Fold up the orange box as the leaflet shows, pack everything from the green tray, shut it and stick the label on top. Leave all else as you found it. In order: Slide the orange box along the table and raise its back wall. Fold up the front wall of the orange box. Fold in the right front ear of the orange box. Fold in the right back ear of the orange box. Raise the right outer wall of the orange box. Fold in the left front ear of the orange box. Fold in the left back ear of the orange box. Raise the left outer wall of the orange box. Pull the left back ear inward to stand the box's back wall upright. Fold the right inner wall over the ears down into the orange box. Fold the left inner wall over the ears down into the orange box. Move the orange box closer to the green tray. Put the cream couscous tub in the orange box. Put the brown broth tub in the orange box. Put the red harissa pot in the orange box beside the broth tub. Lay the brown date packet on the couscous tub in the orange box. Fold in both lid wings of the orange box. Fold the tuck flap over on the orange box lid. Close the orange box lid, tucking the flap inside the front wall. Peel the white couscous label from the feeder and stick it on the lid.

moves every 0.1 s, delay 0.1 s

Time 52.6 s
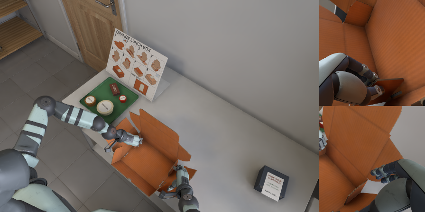C555 R516748323460587529539488591080t512490603i517586605m503589605r489590603e527698222 L468779383511592537404500528000t512467604i517457604m504455604r490453601e379698385

R508521461523514526500 L499501500
R504526465524513525500
R502528469523511523500
R500528473522511521500
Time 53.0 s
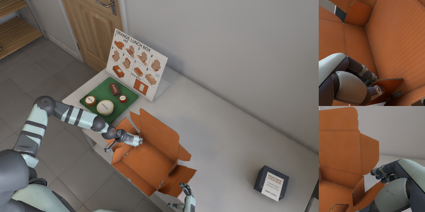C555 R518756308442554562561479576080t512490603i517586605m503589605r489590603e516705199 L468779383511592537404500528000t512467604i516457604m504455604r490452602e379698385

R498528476520510519500
R493530484517508516500
R486532494513506512500e515538539
R478532508508504507500e508541536
